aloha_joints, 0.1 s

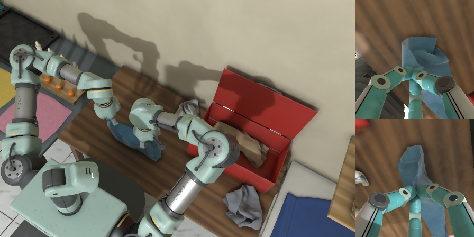R joints 132 16 -112 119 136 -78 -16, 391 -30 165, 16 0 -99, -63 77 -10, 3, tips 0 -6 147, 9 7 147, -9 6 147. L joints 112 38 -88 127 -112 112 53, 391 139 165, 15 0 -99, 99 -1 15, 0, tips 0 2 148, 6 -5 148, -7 -3 144. Torso joints 238. Base. Camera -84 -304 1232, 49 18 -85, 49 -87 10
[1.955, 0.660, -1.531, 2.222, -1.957, 1.954, 0.924, 0.00, 0.000, 0.002, 0.148, 0.006, -0.005, 0.148, -0.007, -0.003, 0.144, 2.310, 0.275, -1.954, 2.075, 2.380, -1.362, -0.272, 0.02, 0.000, -0.006, 0.147, 0.009, 0.007, 0.147, -0.009, 0.006, 0.147, 0.238, 0.000, 0.000, 0.000]

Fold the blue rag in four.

[1.920, 0.663, -1.524, 2.273, -1.955, 1.944, 0.976, 0.24, 0.000, -0.024, 0.128, -0.026, 0.015, 0.119, 0.018, 0.010, 0.124, 2.288, 0.268, -1.957, 2.114, 2.368, -1.333, -0.245, 0.20, 0.000, 0.019, 0.129, -0.020, -0.012, 0.122, 0.021, -0.012, 0.122, 0.238, 0.000, 0.000, 0.000]
